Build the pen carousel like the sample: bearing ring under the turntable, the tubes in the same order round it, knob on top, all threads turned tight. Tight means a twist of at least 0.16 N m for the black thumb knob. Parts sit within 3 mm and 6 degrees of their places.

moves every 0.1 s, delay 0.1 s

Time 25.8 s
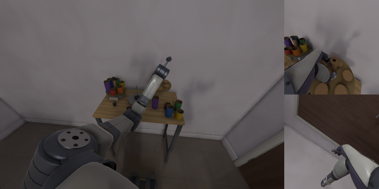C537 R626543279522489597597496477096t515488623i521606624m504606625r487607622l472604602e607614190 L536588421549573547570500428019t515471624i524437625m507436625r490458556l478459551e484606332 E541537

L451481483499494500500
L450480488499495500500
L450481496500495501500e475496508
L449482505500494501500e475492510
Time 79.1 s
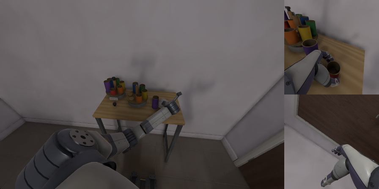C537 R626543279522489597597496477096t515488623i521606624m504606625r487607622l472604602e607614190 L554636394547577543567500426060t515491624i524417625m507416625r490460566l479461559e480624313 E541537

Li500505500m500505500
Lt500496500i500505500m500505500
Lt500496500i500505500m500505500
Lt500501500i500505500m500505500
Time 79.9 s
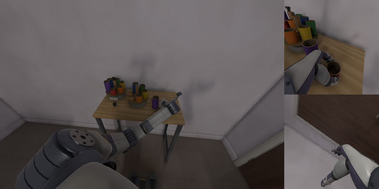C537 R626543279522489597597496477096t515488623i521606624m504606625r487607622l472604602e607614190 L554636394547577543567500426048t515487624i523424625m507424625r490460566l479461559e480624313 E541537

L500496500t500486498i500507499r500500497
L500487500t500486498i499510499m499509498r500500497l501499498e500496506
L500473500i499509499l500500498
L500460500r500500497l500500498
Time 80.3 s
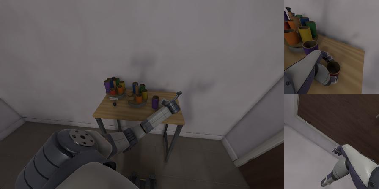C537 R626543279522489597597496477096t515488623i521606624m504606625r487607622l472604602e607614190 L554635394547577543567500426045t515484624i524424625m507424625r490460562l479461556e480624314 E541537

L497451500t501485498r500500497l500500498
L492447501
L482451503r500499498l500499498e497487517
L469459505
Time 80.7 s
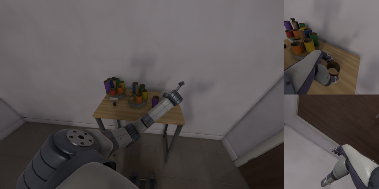C537 R626543279522489597597496477096t515488623i521606624m504606625r487607622l472604602e607614190 L553617394547577543567500426045t515485624i524425625m506424625r491460559l479460553e483619319 E541537

L458469506
L452479507r499499499l500499499
L448485508
L446488508e462501505
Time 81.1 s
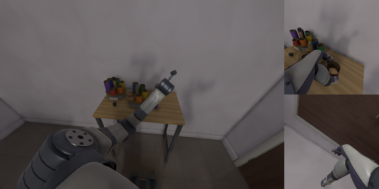C537 R626543279522489597597496477096t515488623i521606624m504606625r487607622l472604602e607614190 L536600397548577543567500426045t515485624i524425625m506424625r490459557l479459552e475617325 E541537

L447489508t500485498r500499499e461500504
L447489508e463499502
L447489508500500501500e465498500
L446488508e465497499
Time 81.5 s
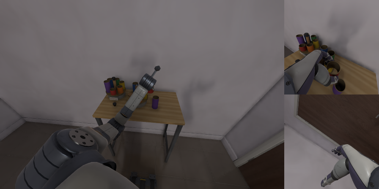C537 R626543279522489597597496477096t515488623i521606624m504606625r487607622l472604602e607614190 L516595400548577543567500426045t515485624i524425625m506424625r490458556l478459551e459617326 E541537

L447490507e466498497
L446494508e466500494
L451508507
L461526506
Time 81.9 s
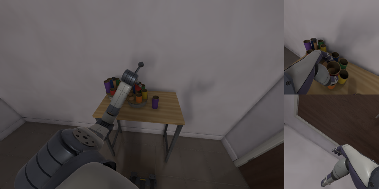C537 R626543279522489597597496477096t515488623i521606624m504606625r487607622l472604602e607614190 L489591404547577543567500426045t514485624i524425625m506424625r490458556l478459551e444616325 E541537

L474540504
L488546501
L496542500
L500530500e496509482
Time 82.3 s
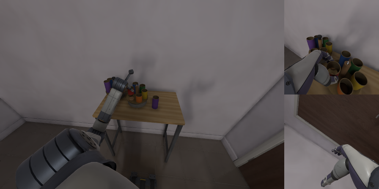C537 R626543279522489597597496477096t515488623i521606624m504606625r487607622l472604602e607614190 L477606405547577543567500426045t514485624i524425625m506424625r490458556l478459551e436623313 E541537

L500517500
L500507500
hold
hold
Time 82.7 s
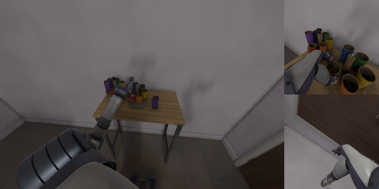C537 R626543279522489597597496477096t515488623i521606624m504606625r487607622l472604602e607614190 L477615405547577543567500426045t514485624i524425625m506424625r490458556l478459551e435626308 E541537

hold
hold
L500504500
L500508501
L501510501
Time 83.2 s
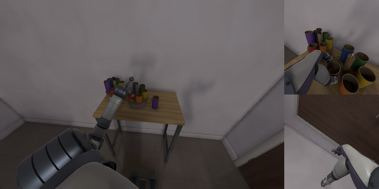C537 R626543279522489597597496477096t515488623i521606624m504606625r487607622l472604602e607614190 L477615406547577543567500426045t514485624i524425625m506424625r490458556l478459551e435626307 E541537

L500510500
L500510500
L500508500
L500505500
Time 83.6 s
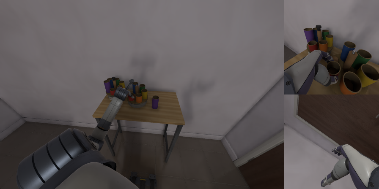C537 R626543279522489597597496477096t515488623i521606624m504606625r487607622l472604602e607614190 L477619406547577543567500426045t514485624i524425625m506424625r490458556l478459551e435627305 E541537

hold
Lt501485498m500507499r500499499
hold
hold
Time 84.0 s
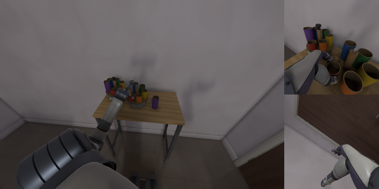C537 R626543279522489597597496477096t515488623i521606624m504606625r487607622l472604602e607614190 L477621406547577543567500426045t514485624i524425625m506424625r490458556l478459551e435628305 E541537

Lt501492499i500504499m500504499
L500499500t499500500i499500500m500500499
Lt500502500i500498500m500498500r500501500
Lt500504500i500496500m500496500
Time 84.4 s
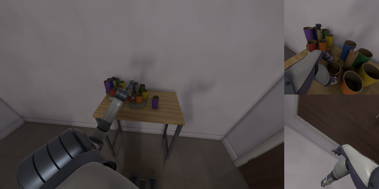C537 R626543279522489597597496477096t515488623i521606624m504606625r487607622l472604602e607614190 L477621406547577543567500426047t514486624i524425625m506424625r490457556l478459551e435628305 E541537

Lt501509500i500488500m500489500r500501502l500501501
Lt501509500i500489500m500490500r500501504l501503503
Lt501505500i500493500l500502505
Lt500501500r500501506
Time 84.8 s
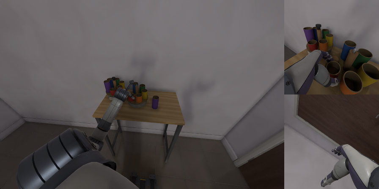C537 R626543279522489597597496477096t515488623i521606624m504606625r487607622l472604602e607614190 L477621406547577543567500426065t515494625i523414626m506414625r490459558l478460552e435628305 E541537

Lt500499500l500500503
Lr500500504
L500495500r500500502l501500502
L500487500r500500502
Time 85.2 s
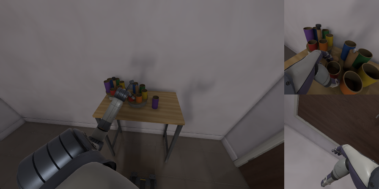C537 R626543279522489597597496477096t515488623i521606624m504606625r487607622l472604602e607614190 L477621406547577543567500426067t515495624i524412625m506412625r490460564l478461557e435628305 E541537

L501477500l500500502
L502466499e500489520
L510460498e505486525
L522461496e514486527
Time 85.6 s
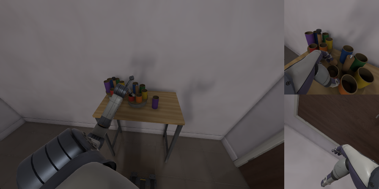C537 R626543279522489597597496477096t515488623i521606624m504606625r487607622l472604602e607614190 L477611406547577543567500426067t515494624i524412625m506412625r490460566l478461559e436625310 E541537

L534471493e522490524
L543487491e526496516
L548500490e529501509
L550506489e531503505
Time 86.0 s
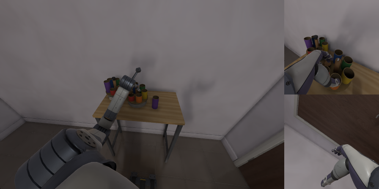C537 R626543279522489597597496477096t515488623i521606624m504606625r487607622l472604602e607614190 L491599403547577543567500426067t515494624i524412625m506412625r490460566l478461559e444621320 E541537

L549509489e531503502
L548511490
L545514490499501500500
L540518491
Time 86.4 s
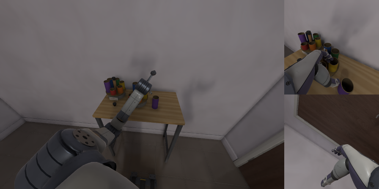C537 R626543279522489597597496477096t515488623i521606624m504606625r487607622l472604602e607614190 L512602398547577543568500426067t515494624i524412625m506412625r490460566l478461559e458622321 E541537

L528519494
L513519497
L503514499
L500507500
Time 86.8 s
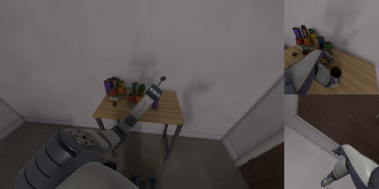C537 R626543279522489597597496477096t515488623i521606624m504606625r487607622l472604602e607614190 L524610395547578542567500426067t515494624i524412625m506412625r490460566l478461559e465624318 E541537

hold
hold
hold
hold
